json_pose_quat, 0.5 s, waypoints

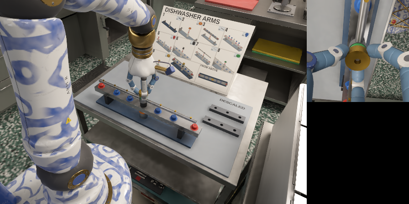R 400 26 138, 0 -1 -100, -93 37 -1, 25, tips 0 -22 147, 19 11 146, -16 10 145. Base. Camera -49 -270 598, 64 36 -68, 51 -86 3
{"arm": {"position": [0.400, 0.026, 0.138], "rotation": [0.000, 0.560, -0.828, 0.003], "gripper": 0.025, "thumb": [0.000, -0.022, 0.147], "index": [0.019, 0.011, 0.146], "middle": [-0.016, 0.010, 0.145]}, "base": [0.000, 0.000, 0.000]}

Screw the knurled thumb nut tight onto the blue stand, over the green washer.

{"arm": {"position": [0.399, 0.026, 0.139], "rotation": [-0.003, 0.015, -1.000, 0.003], "gripper": 0.011, "thumb": [0.000, -0.006, 0.140], "index": [0.002, 0.001, 0.138], "middle": [-0.004, 0.002, 0.138]}, "base": [0.000, 0.000, -0.001]}
